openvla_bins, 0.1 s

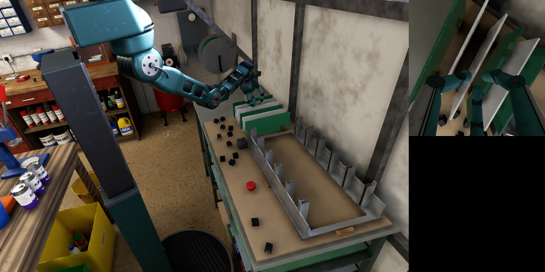R 277 -183 1304, 43 71 56, 18 54 -82, 22, tips 0 -19 153, 16 9 152, -17 10 152. Base. Camera 766, -14 -81 -57

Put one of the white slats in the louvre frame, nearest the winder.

128 129 129 128 128 128 38 128 128 128 128 128 128 128 128 128 128 128 128
